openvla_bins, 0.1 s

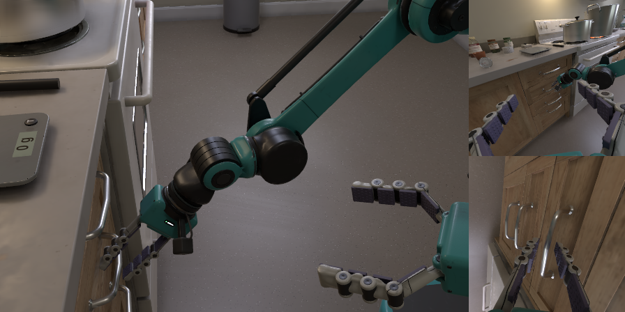R -197 186 877, -66 68 33, -74 -49 -46, 35. L 113 81 557, -87 -7 48, 42 -61 67, 116. Camera 1322, 0 -81 -58

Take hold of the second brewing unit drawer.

128 128 128 128 128 128 0 128 128 128 128 128 128 255
